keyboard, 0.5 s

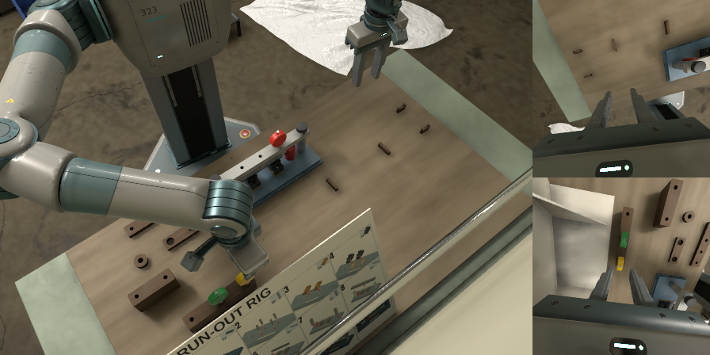R -77 821 275, 0 100 1, -59 -1 81, 38. L 218 801 745, 0 100 0, -89 0 -45, 43. Base. Camera 977, -3 87 50, 100 4 0

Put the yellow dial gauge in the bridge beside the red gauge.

R> f5 s2
